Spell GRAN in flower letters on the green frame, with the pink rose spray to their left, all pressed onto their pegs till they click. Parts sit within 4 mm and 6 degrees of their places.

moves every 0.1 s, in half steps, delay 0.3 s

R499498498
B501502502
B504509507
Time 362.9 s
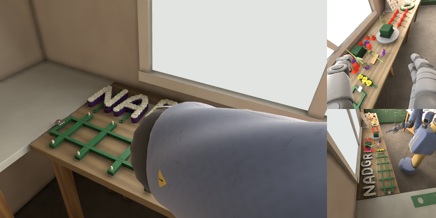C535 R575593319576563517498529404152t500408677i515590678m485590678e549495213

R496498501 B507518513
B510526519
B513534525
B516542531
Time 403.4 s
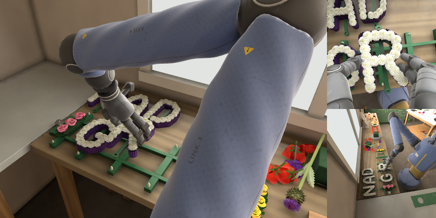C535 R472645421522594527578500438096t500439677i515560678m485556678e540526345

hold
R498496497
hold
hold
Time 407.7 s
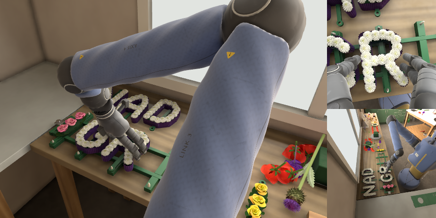C535 R471658421522594527578500438110t500432677i515566678m485565678e539531351

R498436548500490500500e495484486
R498456576500486500500e486496505
R499478593502484499500e484512522
R499492597502484499500e484520529
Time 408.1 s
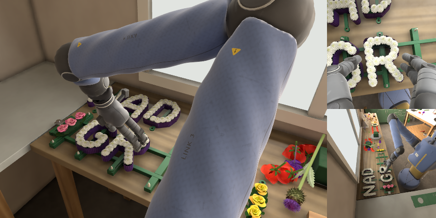C535 R471647423521594528579500439109t500433676i515565678m485565678e539527347

R499496597502482499500e484524532
R499494597503480500500e482524533
R502498598503482500500
R501498599503482500500
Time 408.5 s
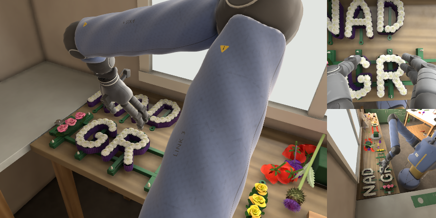C535 R471641442518594529586500448109t500433676i515565678m485565678e535528350

R499500597503482500500
R499502597504484499500
R500508594503488498500e459534542
R499518590502490499500e456538545
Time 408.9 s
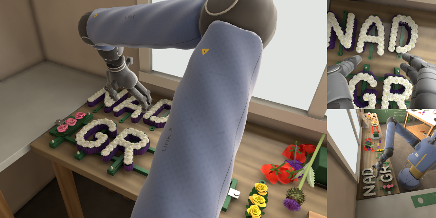C535 R472641467513594532593500463109t500433676i515565678m485565678e528535360

R499530573503494500500
R499540543
R500538517
R498522504
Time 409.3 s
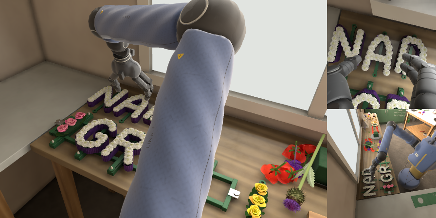C535 R472644488510594532596500471109t500433676i515565678m485565678e519542369

hold
R496500498
hold
hold
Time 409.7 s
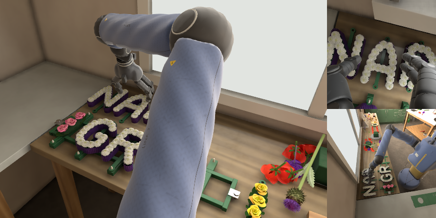C535 R472651492510594534596500471109t500433676i515565678m485565678e519545371

hold
R500520503500498500500
R503542508500496500500
R502550506
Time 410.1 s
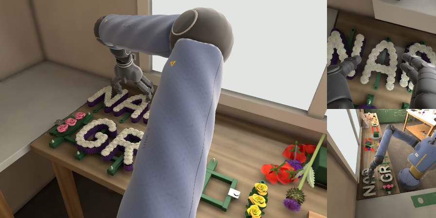C535 R472651492510594534596500471109t500433676i515565678m485565678e519545371

R498540501
R498520497
R498502497
hold
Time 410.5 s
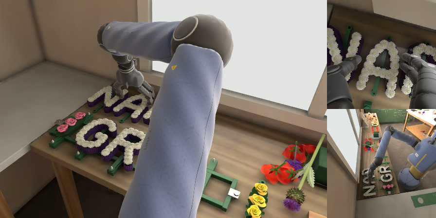C535 R473659494509594534596500473109t500433676i515565678m485565678e520550373

hold
R499500498t500504500i500497500m500496500
R499502498t500505500i500496500
Ri500496500m500501500
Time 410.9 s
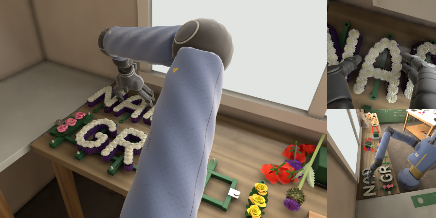C535 R473662493509594534596500473109t500433676i515565678m485565678e521551374

Rt500503500i500496500m500502500
Ri500496500
Rt500502500i500496500
Rt500502500i500501500
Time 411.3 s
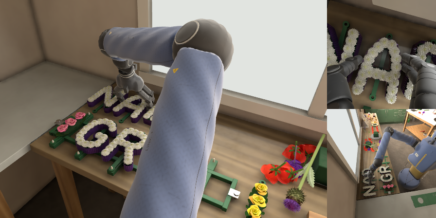C535 R473662493509594534596500473102t500437676i515562678m485563678e521551374

Rt500503500
hold
hold
Rt500502500
hold
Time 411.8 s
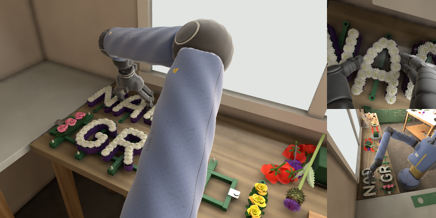C535 R473662493509594534596500473100t500440676i515560678m485565678e521551374

Rt500497500
Rt500506500i500493500m500493500
Rt500516500i500486500m500485501
R498496501t500524498i500480499m500480500
Rm500483500
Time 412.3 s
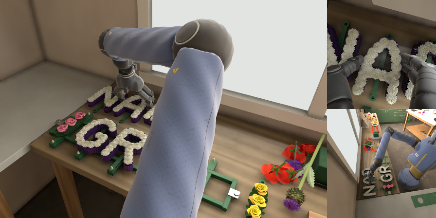C535 R473662493509594534596500473099t500441676i515561678m485565678e521551374

Rt500524497i500480498m500482499
Rm500481499
Ri500480499
Ri500481499
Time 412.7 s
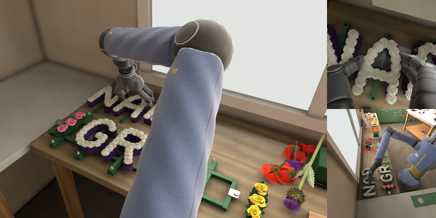C535 R473662494509594534596501473092t500444677i515557678m485560678e521552374

R497492500
R497472500
R499448496
R504424485
R509414468
R520428443e530452456
